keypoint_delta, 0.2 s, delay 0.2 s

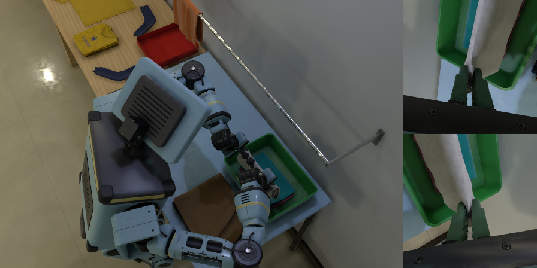R 276 1492 728, 49 82 29, 71 -57 41, 8. L 176 1496 896, 48 83 28, -72 56 -41, 7. Base. Camera 1730, 0 84 55, 100 1 0

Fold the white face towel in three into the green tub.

R544541526527480514517480509 L542541525528480517518480511 B500500500
